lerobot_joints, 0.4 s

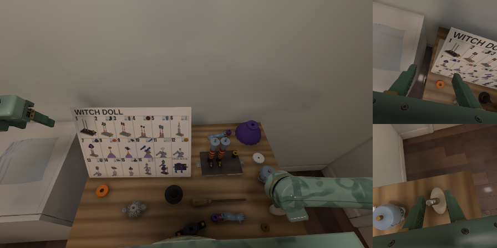R joints 43 62 -95 129 74 -125 31, 228 -354 95, 2 -51 -86, -100 -4 0, 36. L joints 67 84 -62 122 101 -90 -114, 426 395 324, 35 0 -94, 1 -100 1, 67. Torso joints 390. Base. Head -3 52. Camera 124 -4 680, 61 -4 -79, -6 -100 0
{"right_j1.pos": 43.3, "right_j2.pos": 61.7, "right_j3.pos": -94.8, "right_j4.pos": 129.3, "right_j5.pos": 73.7, "right_j6.pos": -124.7, "right_j7.pos": 30.7, "right_grip.pos": 33, "left_j1.pos": 66.5, "left_j2.pos": 83.8, "left_j3.pos": -62.2, "left_j4.pos": 122.3, "left_j5.pos": 101.4, "left_j6.pos": -89.7, "left_j7.pos": -113.8, "left_grip.pos": 61, "t1.pos": 389.9, "forward.pos": 0.0, "left.pos": 0.0, "turn_left.pos": 0.0, "pan.pos": -3.3, "tilt.pos": 52.0}

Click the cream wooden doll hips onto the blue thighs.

{"right_j1.pos": 40.4, "right_j2.pos": 58.8, "right_j3.pos": -95.9, "right_j4.pos": 123.1, "right_j5.pos": 66.4, "right_j6.pos": -118.6, "right_j7.pos": 26.2, "right_grip.pos": 33, "left_j1.pos": 66.5, "left_j2.pos": 83.8, "left_j3.pos": -62.2, "left_j4.pos": 122.3, "left_j5.pos": 101.4, "left_j6.pos": -89.6, "left_j7.pos": -113.8, "left_grip.pos": 61, "t1.pos": 389.9, "forward.pos": -0.1, "left.pos": -0.2, "turn_left.pos": 0.0, "pan.pos": -3.3, "tilt.pos": 52.0}
